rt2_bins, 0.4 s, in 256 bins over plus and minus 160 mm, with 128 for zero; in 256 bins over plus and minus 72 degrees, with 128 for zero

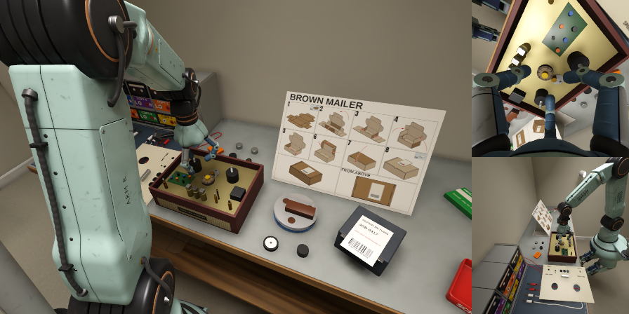R 364 96 962, -1 1 -100, 100 4 -1, 53, tips 0 -43 144, 26 15 134, -26 15 134. Base. Camera -108 -242 1454, 69 31 -65, 33 -94 -8

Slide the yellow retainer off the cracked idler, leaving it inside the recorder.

0 127 112 114 128 128 116 196 128 138 122 126 127 128 130 127 128 128 128 128
